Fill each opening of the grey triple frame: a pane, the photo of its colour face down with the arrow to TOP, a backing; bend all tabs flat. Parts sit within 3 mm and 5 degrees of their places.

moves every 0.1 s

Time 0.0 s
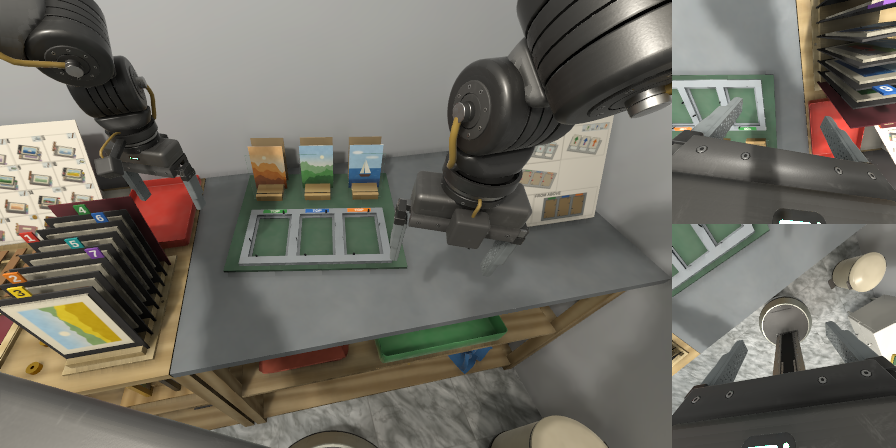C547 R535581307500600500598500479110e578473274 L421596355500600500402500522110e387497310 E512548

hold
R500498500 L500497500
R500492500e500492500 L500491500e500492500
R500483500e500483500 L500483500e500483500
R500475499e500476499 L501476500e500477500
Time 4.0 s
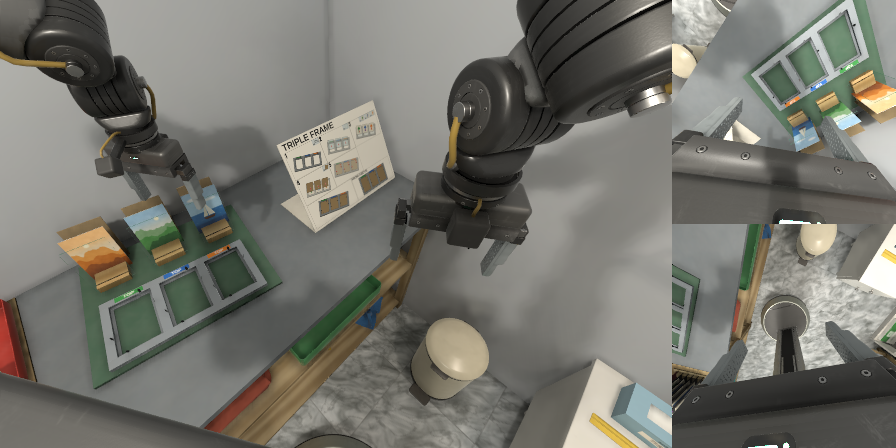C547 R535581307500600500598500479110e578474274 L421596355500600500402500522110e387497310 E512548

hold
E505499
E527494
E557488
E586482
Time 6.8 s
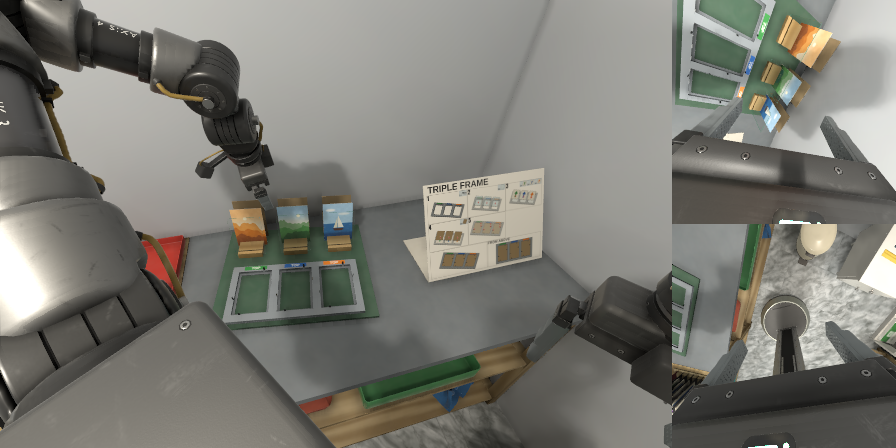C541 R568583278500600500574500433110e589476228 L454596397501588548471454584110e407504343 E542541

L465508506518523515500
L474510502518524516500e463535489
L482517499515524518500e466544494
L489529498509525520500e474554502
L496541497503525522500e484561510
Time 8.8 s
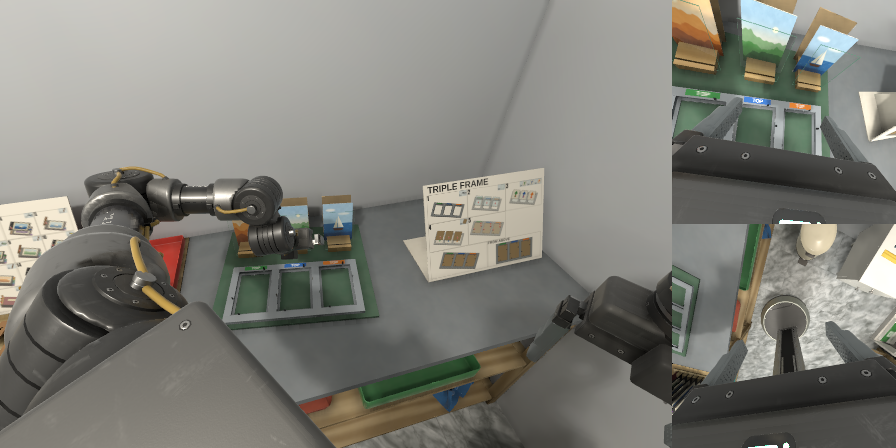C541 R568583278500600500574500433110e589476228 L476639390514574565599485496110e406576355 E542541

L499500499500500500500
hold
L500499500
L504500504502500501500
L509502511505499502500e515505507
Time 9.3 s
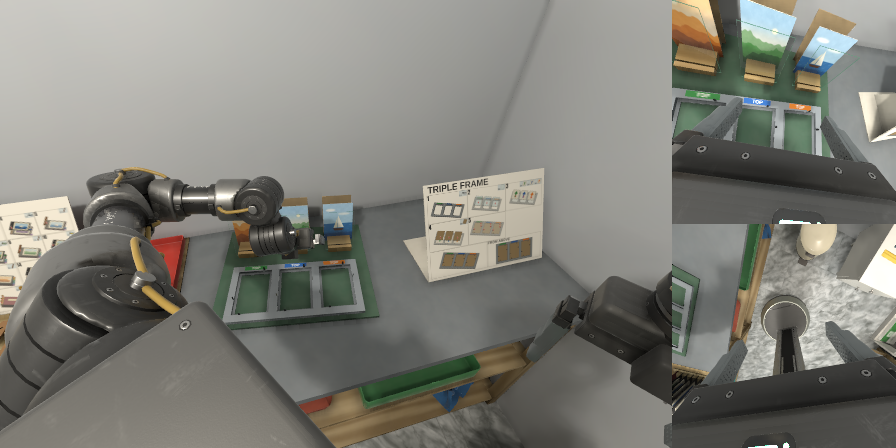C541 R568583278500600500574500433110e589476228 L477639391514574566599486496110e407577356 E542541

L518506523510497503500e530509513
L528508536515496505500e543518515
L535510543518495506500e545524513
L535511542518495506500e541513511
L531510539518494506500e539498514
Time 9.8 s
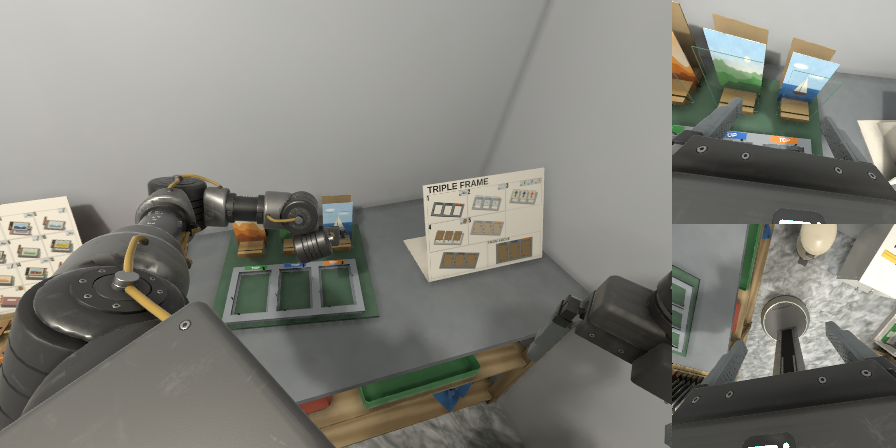C541 R568583278500600500574500433110e589475228 L491643409502555583600495501110e424584362 E542541

L529508539518494506500e547488517
L528507538518494505500e556487516
L523504530514496503500
L517502521510497502500
L510501512506499501500
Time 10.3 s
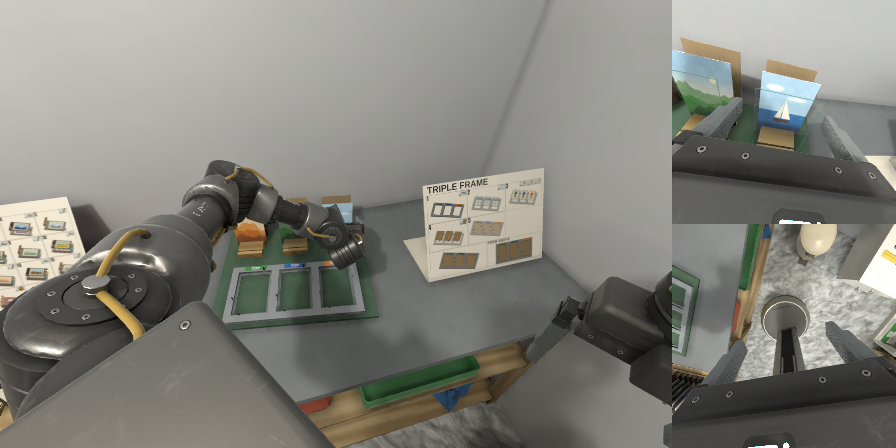C541 R568583278500600500574500433110e589476228 L502647424492534594600500509110e447580368 E542541

L504501505
L500500501501500500500
L500500500
hold
hold
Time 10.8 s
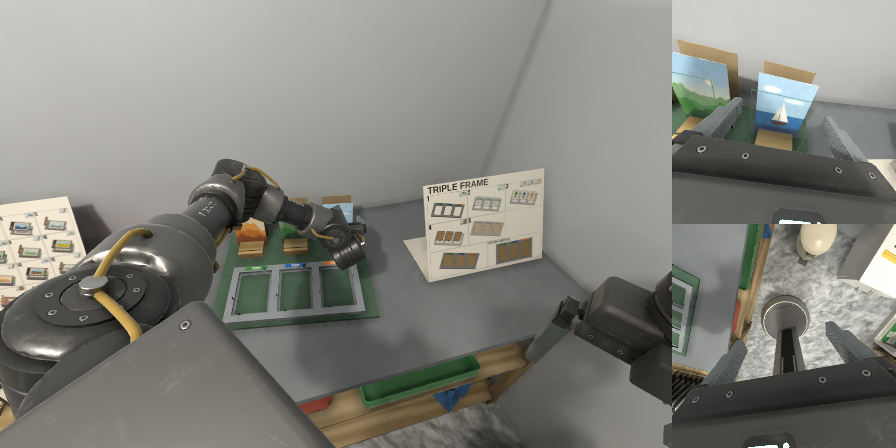C541 R568583278500600500574500433110e589476228 L503647425492532594600500509110e451580368 E542541

hold
hold
L500500500
L500501506
L500502511
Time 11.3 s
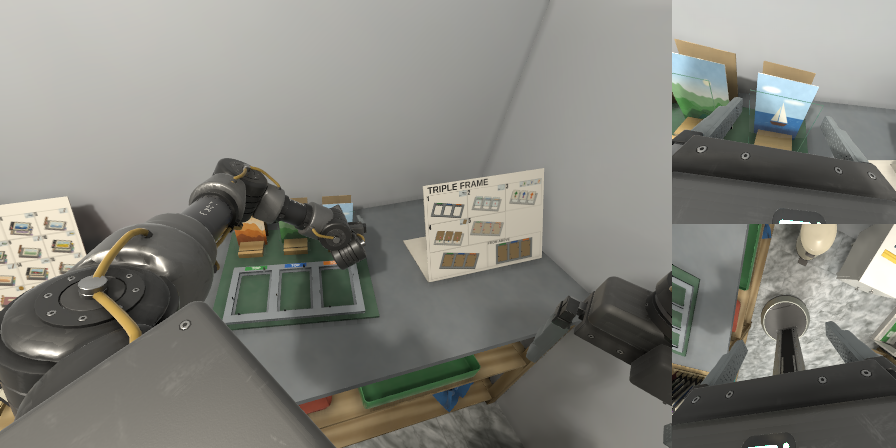C541 R568583278500600500574500433110e589476228 L504647427492532594600500509110e451580368 E542541

L500502512
L500503508
hold
hold
hold
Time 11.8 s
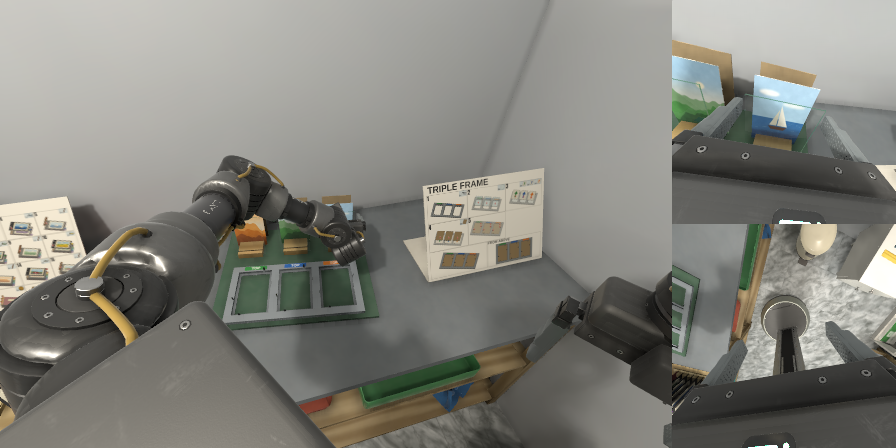C541 R568583278500600500574500433110e589476228 L504648429492532594600500509110e453579369 E542541

hold
L500500500500500500484
hold
hold
L500499500
hold
L500499500500500500494
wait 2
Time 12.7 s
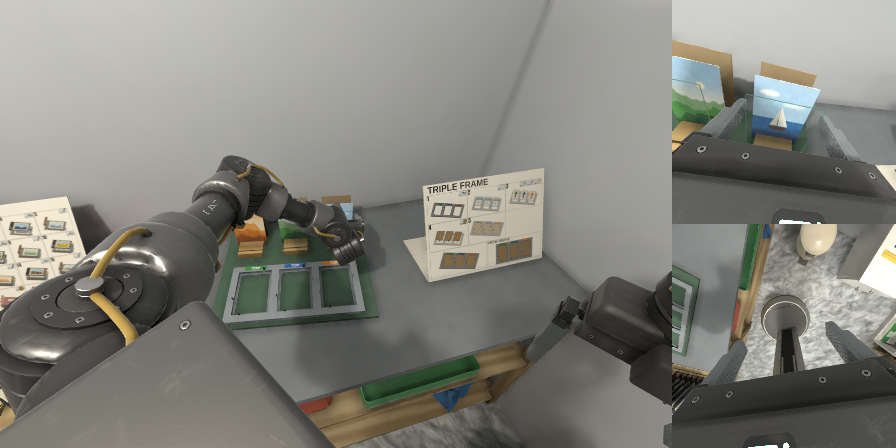C541 R568583278500600500574500433110e589476228 L503648429492532594600500509099e453579369 E542541

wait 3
L500494500
L500488500
L500482501
L499480500499500500500
L499481497492500499500
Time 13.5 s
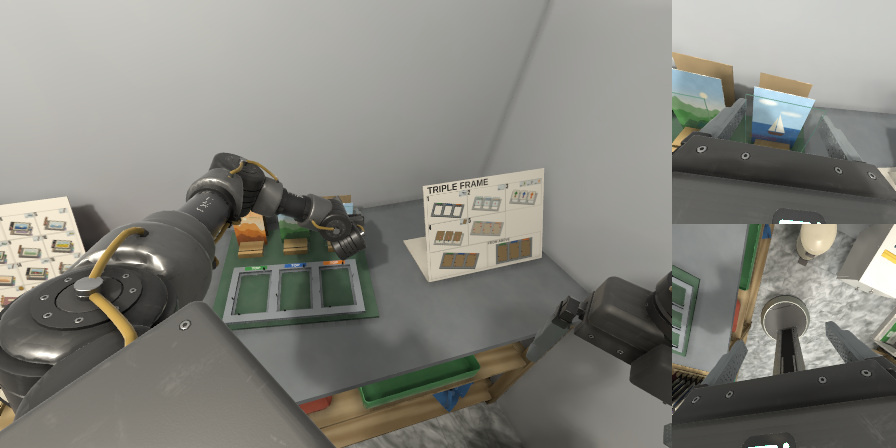C541 R568583278500600500574500433110e589476228 L503642430492533594600500509099e449577369 E542541

L499487492484501498500e478511495
L497496488476501497500e485514495
L496504485471501497500e496509497
L495513482469501497500
L496518480468501496500
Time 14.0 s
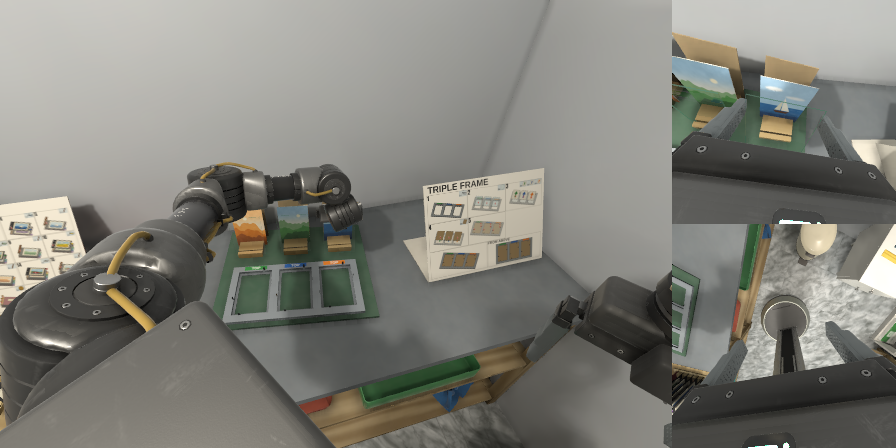C541 R568583278500600500574500433110e589476228 L502641424496567574600499506099e443581367 E542541

L497522478468501496500e502491503
L498526475467501496500e505485505
L498530471467501496500e507484505
L498532469468501496500e508487504
L499535467470500496500e511495502
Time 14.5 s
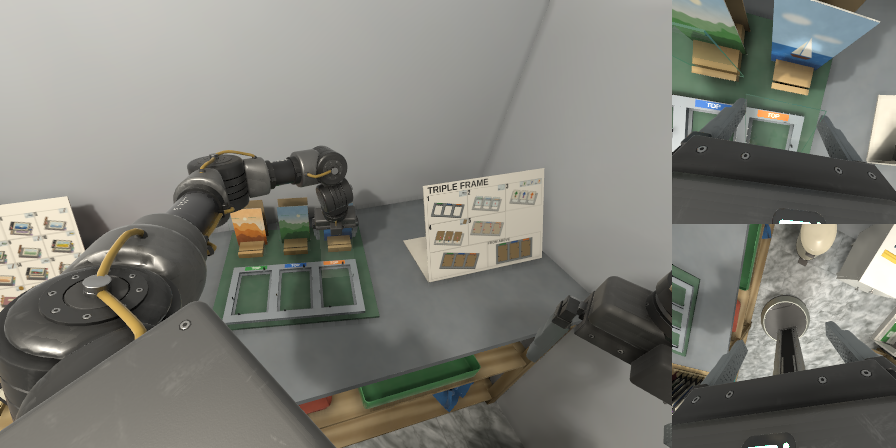C541 R568583278500600500574500433110e589476228 L501655411502596528600496506099e445576369 E542541

L499536468472500496500e514506500
L499531474478500497500e514511498
L499524481485500498500
L500513489492500498500
L500506493496500499500
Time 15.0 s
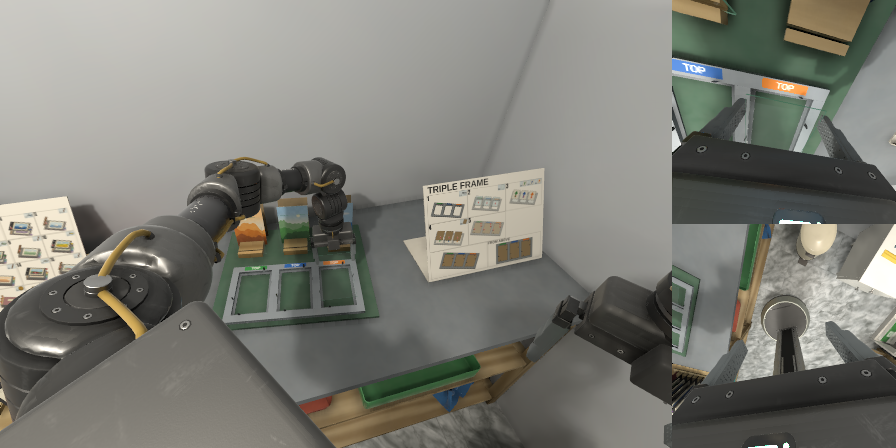C541 R568583278500600500574500433110e589476228 L500668400507600495599493508099e450579368 E542541

L500502497
hold
hold
hold
L500505499
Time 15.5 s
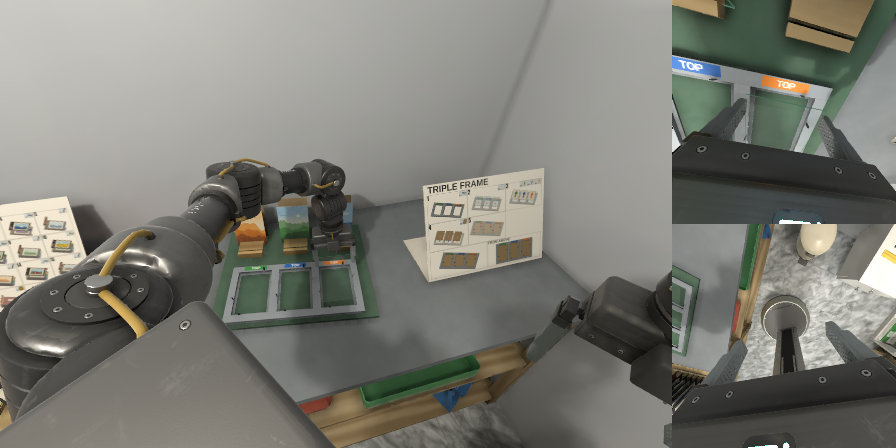C541 R568583278500600500574500433110e589476228 L500669399507600494599493508099e451580368 E542541

L500509498
L500512498
L501511499
L499507497
L497503495
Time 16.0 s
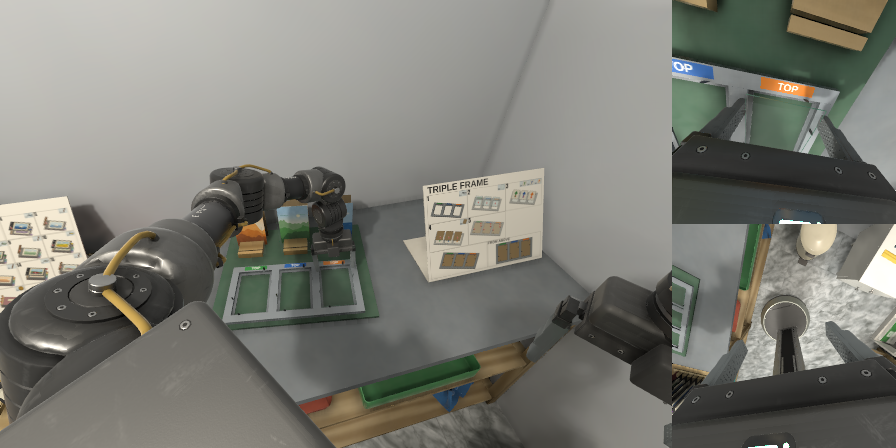C541 R568583278500600500574500433110e589476228 L500674398507600494599493508099e451582367 E542541

L497504495499500504500
L500506497498499507500
L501506499497500506500
L502504500
L501502499498500500500
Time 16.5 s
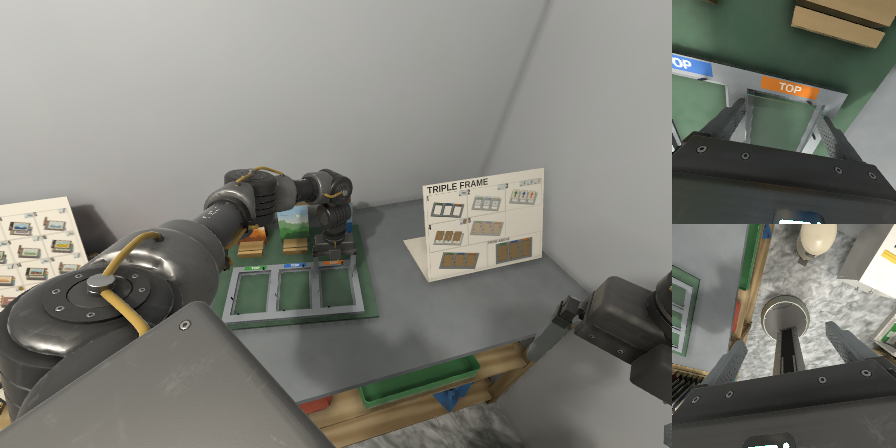C541 R568583278500600500574500433110e589476228 L499676397501599490600500508099e457583367 E542541

hold
hold
hold
hold
L500500500500500500511
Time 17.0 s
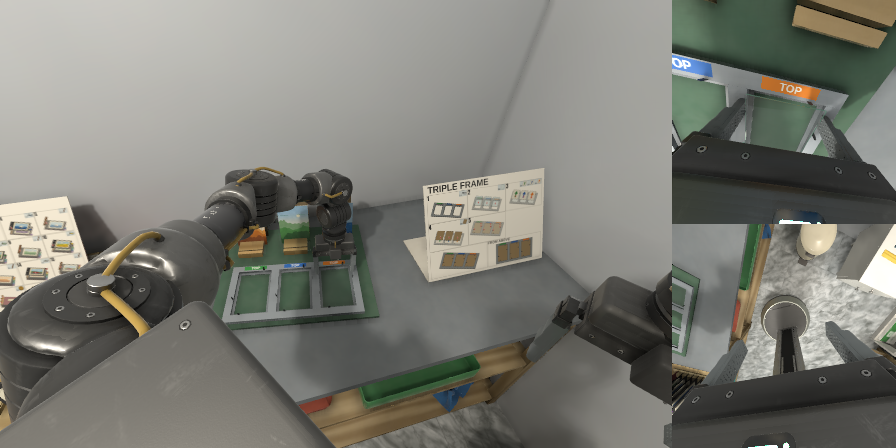C541 R568583278500600500574500433110e589476228 L500676397501599490600500508099e458583367 E542541

hold
hold
hold
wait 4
L500495500
L500487500
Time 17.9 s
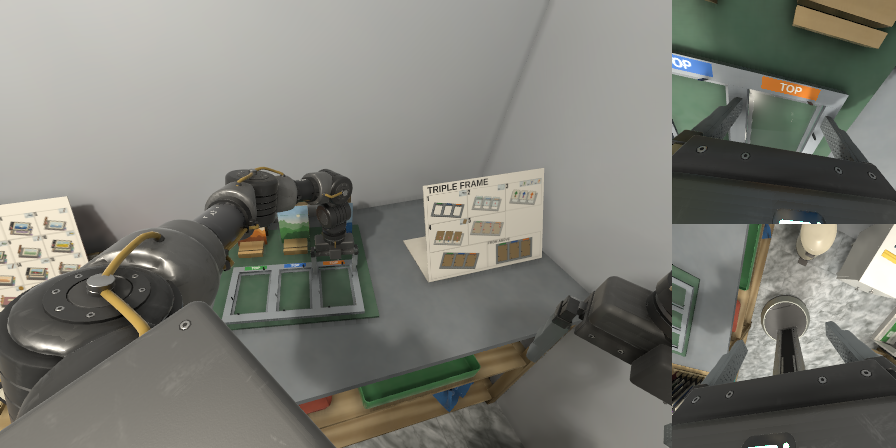C541 R568583278500600500574500433110e589476228 L500676397501599490600500509110e458583367 E542541

L497478503504500500500e484483505
L491471506511500501500e470478506
L483469511518500502500
L477470515525500503500
L474472519530500503500
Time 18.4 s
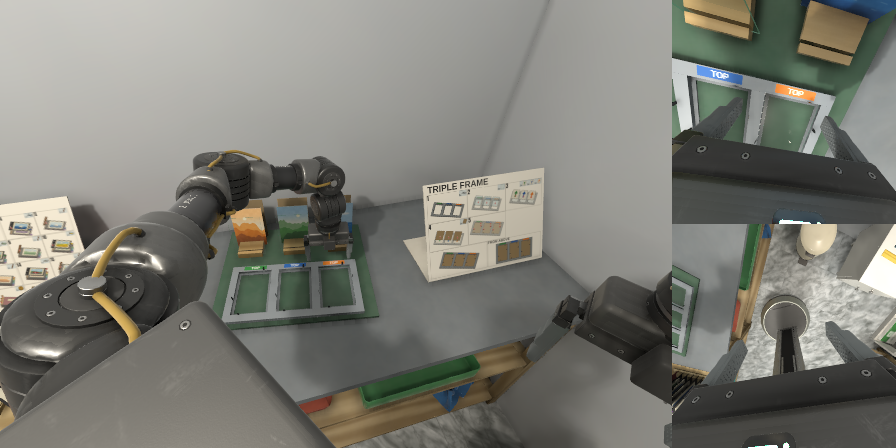C541 R568583278500600500574500433110e589476228 L494663401499599513600500509110e443574369 E542541

L473475519531500503500
L473478520531500502500
L473481520531500503500
L473484520531500503500
L473486520532500503500
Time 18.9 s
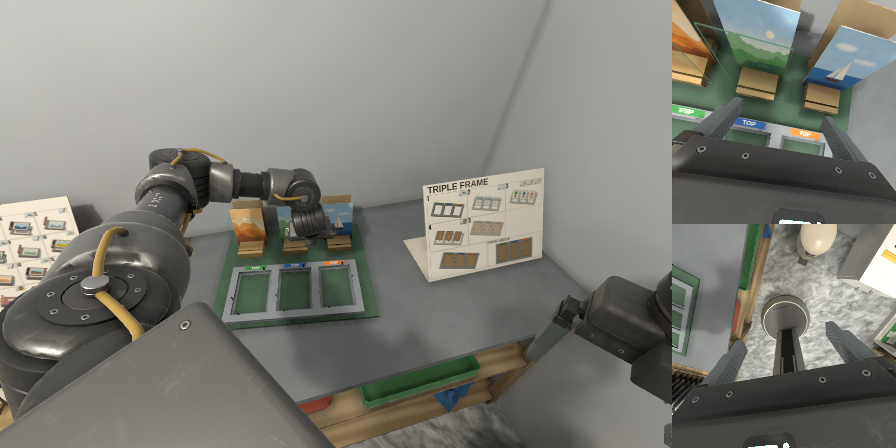C541 R568583278500600500574500433110e589476228 L481652412495578562600500509110e427572366 E542541

L475489517529500503500e477501491
L480492513523500503500e483494496
L485495511517500502500e491488500
L487496509515500501500e498484502
L489497508515501501500e508483506
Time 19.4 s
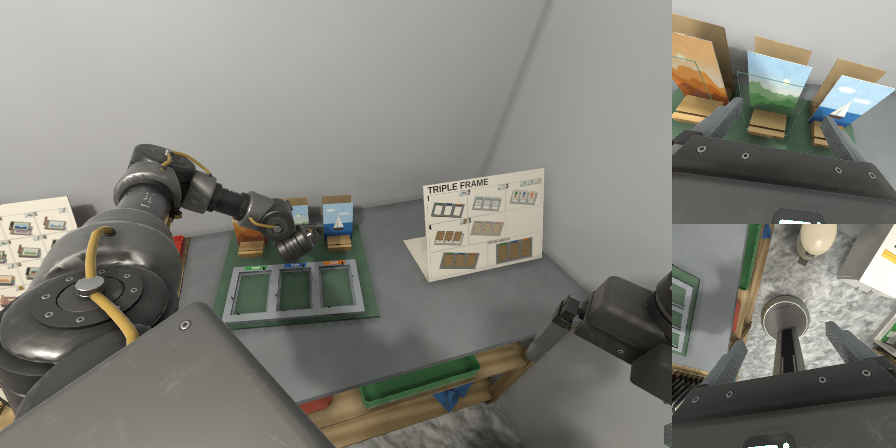C541 R568583278500600500574500433110e589476228 L471648418492550586600500509110e420569364 E542541

L488496508514501501500e519483510
L489495509513500502500e526490511
L493495507509500501500e518501507
L496498504505500500500e507510502
L497499501503500500500e503509499
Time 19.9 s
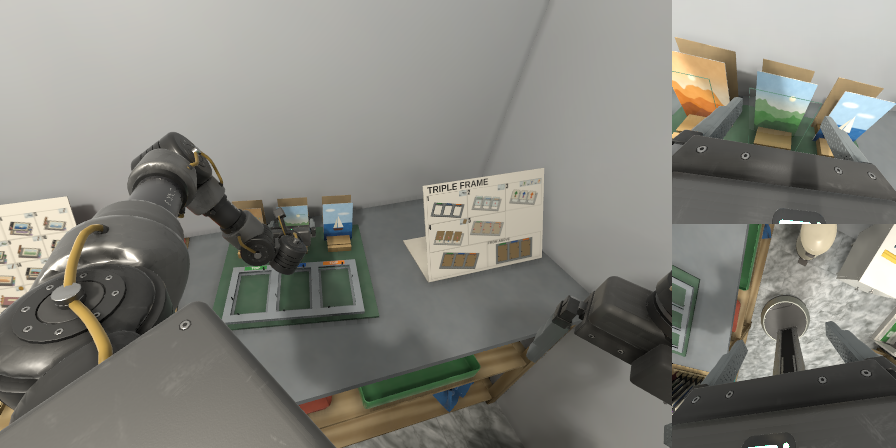C541 R568583278500600500574500433110e589476228 L466647421491534594600500509110e426567367 E542541

L499499501
hold
hold
hold
hold
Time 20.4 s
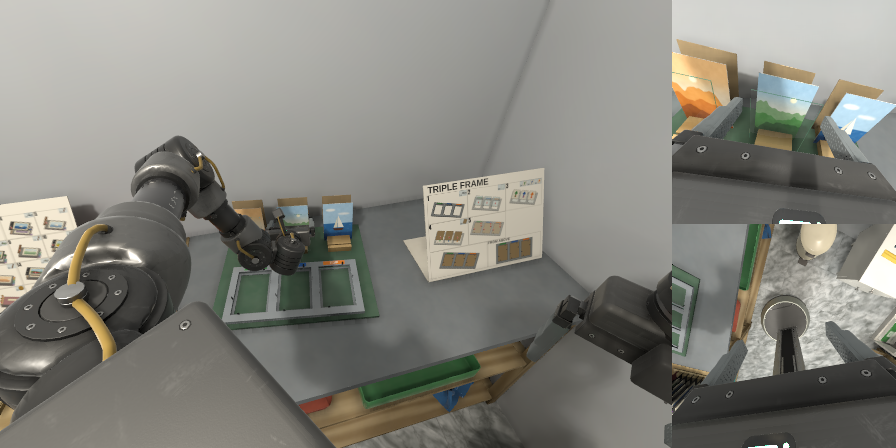C541 R568583278500600500574500433110e589476228 L466647422492532594600500509110e427568367 E542541

hold
hold
hold
hold
L501501506
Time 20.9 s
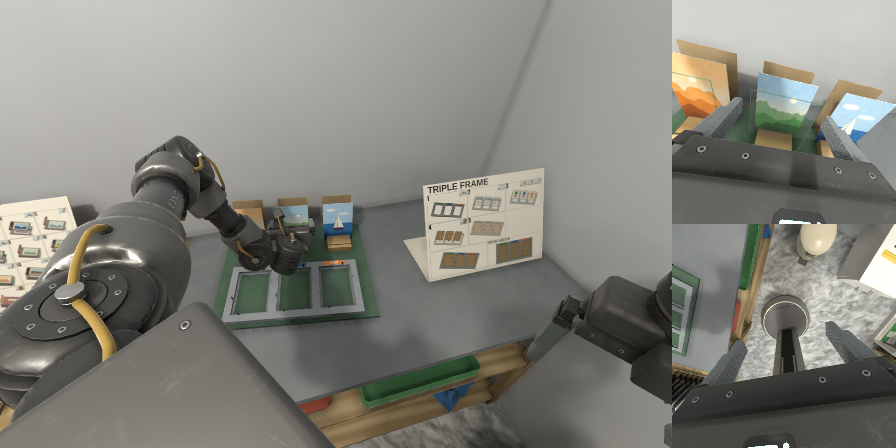C541 R568583278500600500574500433110e589476228 L466647422492532594600500509110e427568367 E542541

L500502511e489511494
L498503511e489512494
L497502507e491508495
L499501504
hold
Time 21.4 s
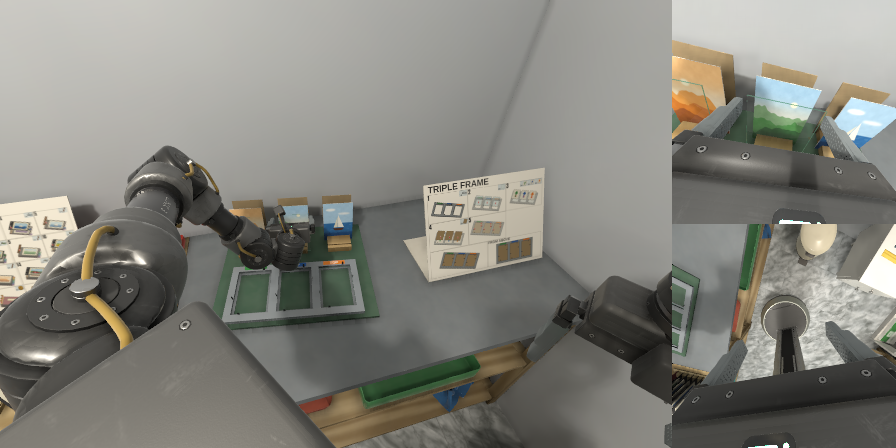C541 R568583278500600500574500433110e589476228 L466647426492532594600500509110e423572365 E542541

hold
hold
hold
L500500500500500500484
hold
hold
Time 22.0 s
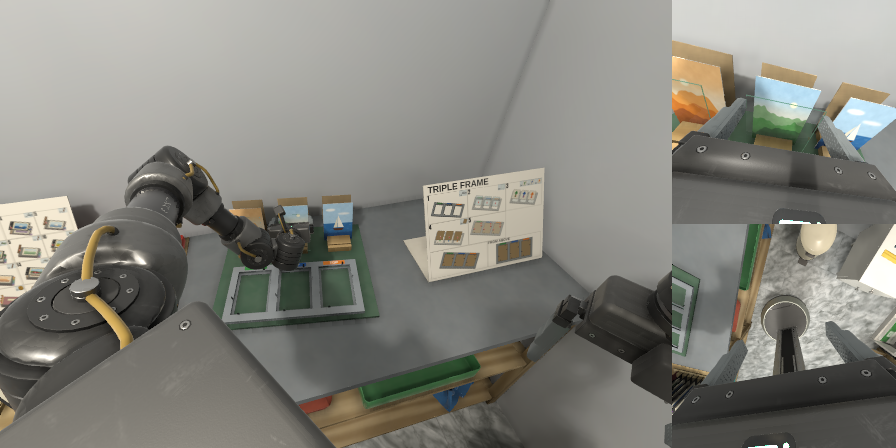C541 R568583278500600500574500433110e589476228 L466647426492532594600500509099e423572365 E542541

hold
hold
L500500499500500500494
hold
hold
L500499500
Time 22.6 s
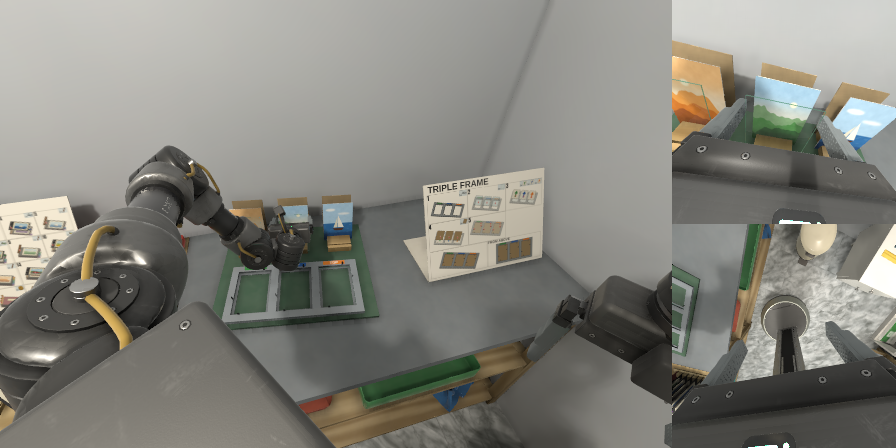C541 R568583278500600500574500433110e589476228 L466647426492532594600500509099e424572365 E542541

L500500500
L500497500
L500492500
L500485501
L500480501
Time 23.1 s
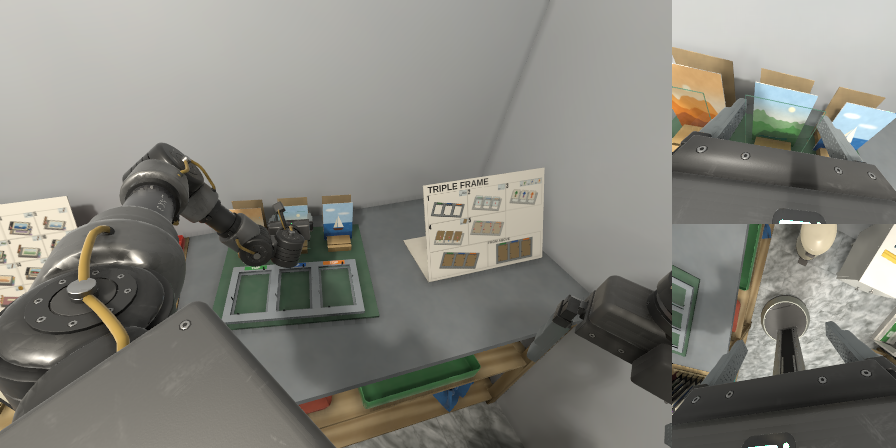C541 R568583278500600500574500433110e589476228 L466644426492532594600500509099e422570364 E542541

L500481500497500499500
L501487497493500499500
L501492494490501499500
L501493494489501498500
L500496494487501498500
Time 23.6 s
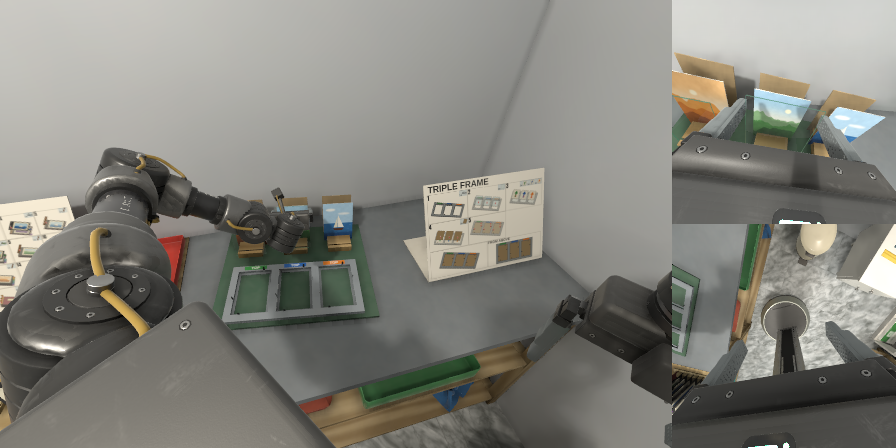C541 R568583278500600500574500433110e589476228 L467638425493545589600499508099e410569359 E542541

L500500493485501499500
L500503492484501499500
L500504492484500499500
L501510489479500498500
L502515484473501497500
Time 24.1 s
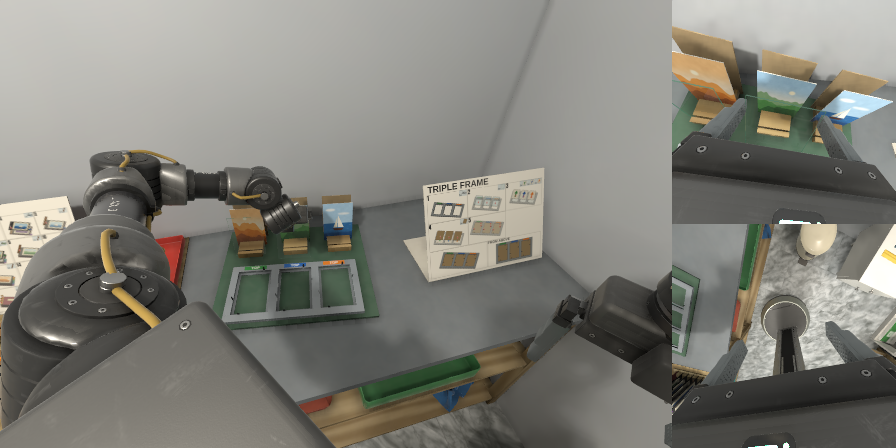C541 R568583278500600500574500433110e589476228 L467641420496570571600498506099e409569359 E542541

L502521479469501497500
L503525476468501496500
L504529473467501496500
L504532470467501496500
L505535468470501496500
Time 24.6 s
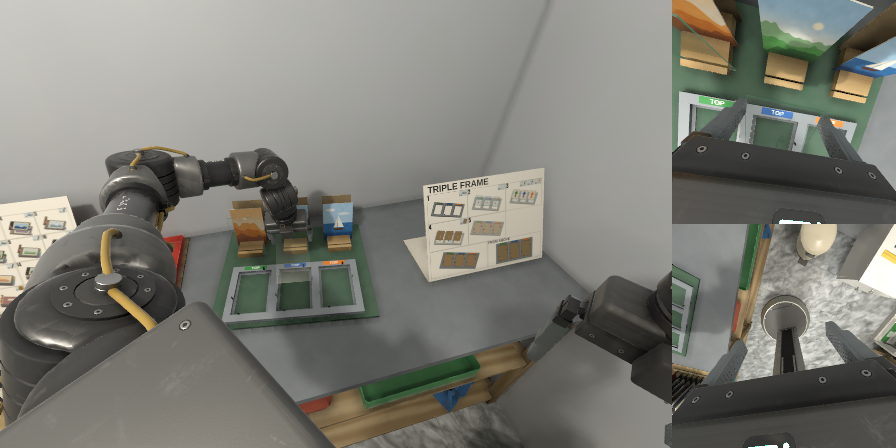C541 R568583278500600500574500433110e589476228 L468655407502597525600496507099e414570362 E542541

L504537467471501496500
L503533472477501496500
L502524480484500497500
L501515487491500498500
L501508493495500499500
